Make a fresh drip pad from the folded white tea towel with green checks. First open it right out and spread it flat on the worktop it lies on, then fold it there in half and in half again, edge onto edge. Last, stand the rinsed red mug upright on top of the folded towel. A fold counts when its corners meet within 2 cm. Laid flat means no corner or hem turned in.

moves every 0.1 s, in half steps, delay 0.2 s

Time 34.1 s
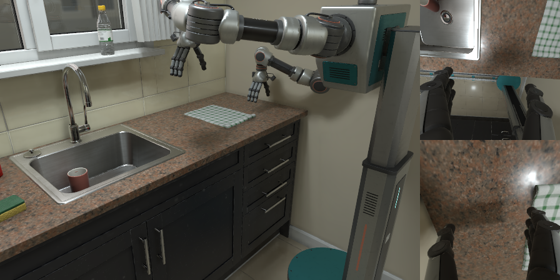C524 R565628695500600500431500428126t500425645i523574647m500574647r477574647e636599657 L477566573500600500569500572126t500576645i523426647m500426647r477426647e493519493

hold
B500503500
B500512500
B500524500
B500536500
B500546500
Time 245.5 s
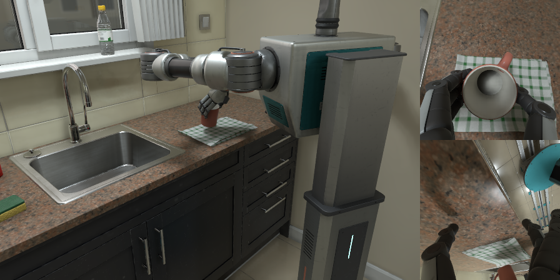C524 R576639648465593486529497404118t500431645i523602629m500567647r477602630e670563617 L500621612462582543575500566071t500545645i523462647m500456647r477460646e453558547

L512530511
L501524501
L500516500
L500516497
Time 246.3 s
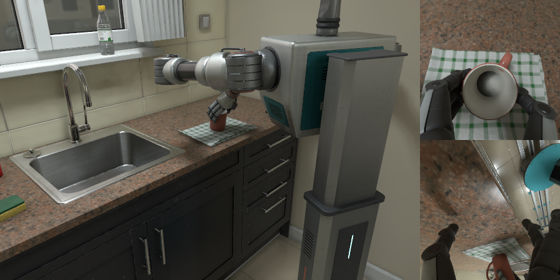C524 R576639648465593487529497404118t500431645i523602629m500567647r477602630e670563617 L506629617462582544576500565071t500545645i523462647m500456647r477460646e457563551

L496512501496500496500
L494510506490500493500
L493510507489500492500
L492510509487500490500
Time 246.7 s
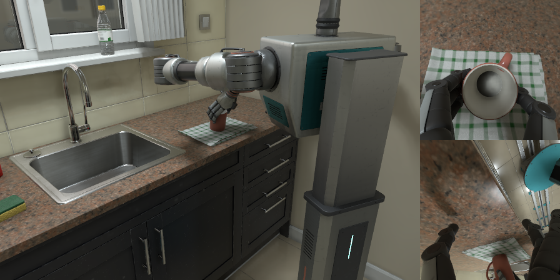C524 R576639648465593487529497404118t500431645i523602629m500567647r477602630e670563617 L505629618464583542576499566071t500544645i523462647m500456647r477460646e457563550

L492504509487500490500
L493502507491500492500
L496502504496500496500
L496502501499500499500
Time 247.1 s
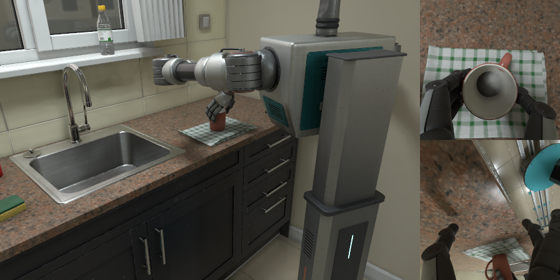C524 R576639648465593486529497404118t500431645i523602629m500567647r477602630e670563617 L504630619470589534576501565071t500544645i523462647m500456647r477460646e456563550

hold
hold
L499504501t500482498i500509499m500510499r500510500
Lt500494500i500503500m500503500r500503500
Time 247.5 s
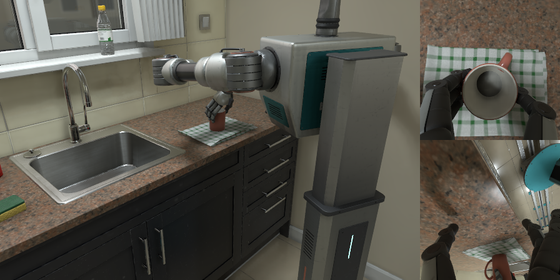C524 R576639648465593486529497404118t500431645i523602629m500567647r477602630e670563617 L504630619471590533576500566071t500544645i523462647m500456647r477460646e456563550

Lt500501500i500499500m500499500r500499500
Lt500501500i500499500m500499500r500499500
Lt500502500i500498500m500498500r500499500
Lt500502500i500498500m500498500r500498500
Lt500505500i500493500m500495500r500493500
